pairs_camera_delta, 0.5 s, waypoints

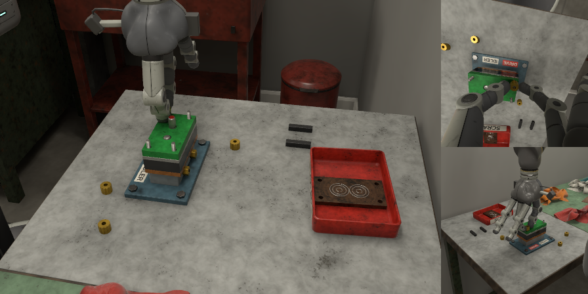R -92 -73 774, 3 80 60, 10 -60 79, 15, tips 0 -20 176, 30 123 159, 0 18 178, -30 124 157. Base. Camera 512, -3 -80 -60

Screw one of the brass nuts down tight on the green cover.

position x=+0 y=+0 z=+0 rotation rx=+0.0 ry=+0.1 rz=+0.2 grip=-15 thumb thumb_x=+0 thumb_y=+11 thumb_z=-4 index index_x=+0 index_y=-13 index_z=+10 middle middle_x=+0 middle_y=-17 middle_z=-6 ring ring_x=+0 ring_y=-14 ring_z=+11 | base forward=+1 left=+0 turn_left=+0.0
